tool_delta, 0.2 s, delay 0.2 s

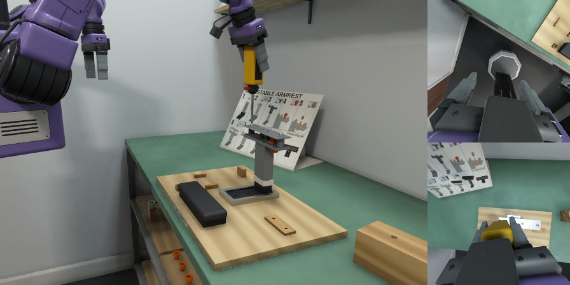R 121 11 919, 33 91 24, 60 0 -80, 46. L -373 41 1037, 0 100 0, 64 0 -77, 94. Base. Camera 380, 0 24 97, 100 0 0

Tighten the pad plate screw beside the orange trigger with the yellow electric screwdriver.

R503500492500500500487 L499500500 B500500500
